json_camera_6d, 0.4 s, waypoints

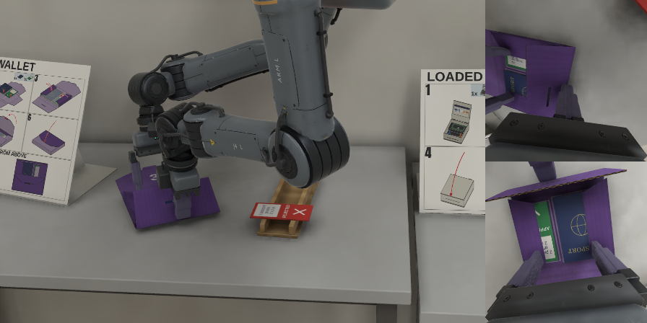R -168 52 1722, 14 98 17, -95 18 -26, 94. L -119 98 1602, -2 79 62, 31 59 -74, 0. Base. Camera 1585, -6 -91 -42
{"right": {"position": [-0.168, 0.052, 1.722], "rotation": [0.285, 0.123, -0.950, -0.949, 0.179, -0.261], "gripper": 0.094}, "left": {"position": [-0.119, 0.098, 1.602], "rotation": [0.950, -0.180, 0.256, 0.313, 0.591, -0.744], "gripper": 0.000}, "base": [0.000, 0.000, 0.000]}

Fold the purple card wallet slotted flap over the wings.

{"right": {"position": [-0.165, 0.056, 1.723], "rotation": [0.283, 0.119, -0.952, -0.949, 0.180, -0.259], "gripper": 0.094}, "left": {"position": [-0.124, 0.090, 1.615], "rotation": [0.950, -0.181, 0.254, 0.311, 0.589, -0.745], "gripper": 0.001}, "base": [0.000, 0.000, 0.000]}
